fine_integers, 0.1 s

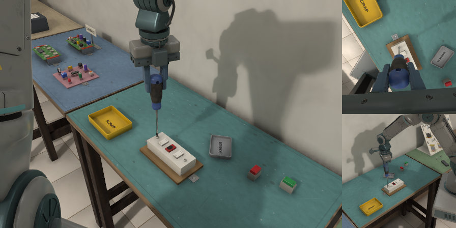R 538 22 221, 1 0 -100, 66 -75 1, 31. Base. Camera -13 -214 589, 75 26 -61, 34 -94 2
53828,2232,22097,29313,11125,114,3091,0,0,0

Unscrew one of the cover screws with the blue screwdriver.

53946,2237,21977,29299,11146,104,2175,2,0,-1
